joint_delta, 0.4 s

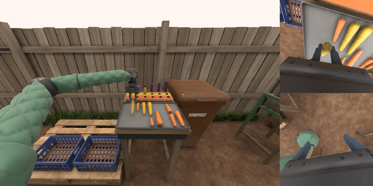R joints 34 126 -26 123 122 -85 13, 426 -606 294, 0 0 -100, 0 -100 0, 110. L joints 95 46 -92 102 -78 95 -112, 756 205 100, -14 -3 -99, 20 -98 0, 28. Torso joints 509. Base. Head 12 27. Camera 148 17 497, 87 19 -46, 21 -98 0

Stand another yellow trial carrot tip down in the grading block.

R501500498502499502501500 L532434495457364444518495 T502 B500500500
